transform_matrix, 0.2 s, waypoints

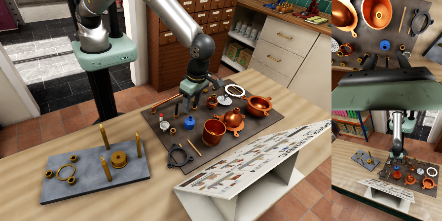R 671 177 130, 0 0 -100, 26 -97 0, 58. Base. Camera 1053 -181 588, -61 39 -69, 51 86 4
matrix: 0.967 0.256 0.004 0.671 0.256 -0.967 -0.004 0.177 0.003 0.005 -1.000 0.130; gripper: 0.058
base: 0.000 0.000 0.000

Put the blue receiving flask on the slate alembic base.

matrix: 0.966 0.259 0.005 0.670 0.259 -0.966 -0.002 0.184 0.004 0.003 -1.000 0.096
